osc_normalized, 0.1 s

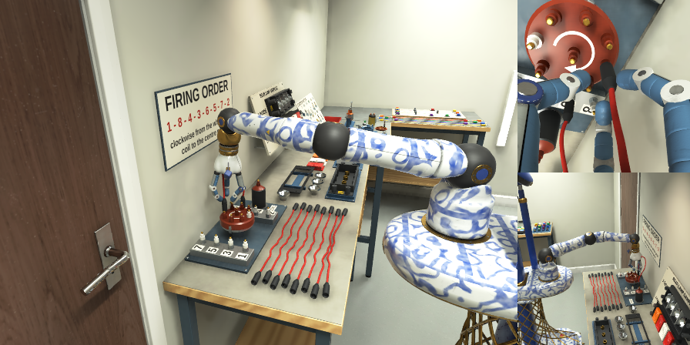R 717 -2 147, 11 1 -99, 99 -10 11, 29, tips 0 -23 146, 19 11 146, -20 12 146. Base. Camera 271 894 623, 32 -87 -37, -94 -34 -3

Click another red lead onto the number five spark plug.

[-0.070, 0.005, 0.092, 0.000, 0.000, 0.000, 0.59, 0.000, 0.000, 0.000, 0.000, 0.000, 0.000, 0.000, 0.000, 0.000, 0.000, 0.000, 0.000]
